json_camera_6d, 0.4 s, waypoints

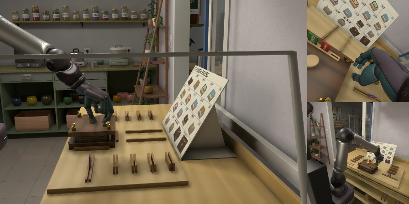R -183 59 1084, 4 97 23, 99 -7 11, 18, tips 15 30 124, 24 63 126, 6 63 125, -10 40 66, -21 39 59. Base. Camera 427, -1 -97 -23
{"arm": {"position": [-0.183, 0.059, 1.084], "rotation": [-0.123, -0.219, 0.968, 0.991, -0.070, 0.110], "gripper": 0.018, "thumb": [0.015, 0.030, 0.124], "index": [0.024, 0.063, 0.126], "middle": [0.006, 0.063, 0.125], "ring": [-0.010, 0.040, 0.066], "little": [-0.021, 0.039, 0.059]}, "base": [0.000, 0.000, 0.000]}

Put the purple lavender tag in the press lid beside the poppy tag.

{"arm": {"position": [-0.189, 0.129, 0.949], "rotation": [-0.115, -0.218, 0.969, 0.993, -0.036, 0.110], "gripper": 0.018, "thumb": [0.015, 0.030, 0.124], "index": [0.024, 0.064, 0.126], "middle": [0.006, 0.063, 0.125], "ring": [-0.010, 0.040, 0.066], "little": [-0.021, 0.039, 0.059]}, "base": [0.000, 0.000, 0.000]}
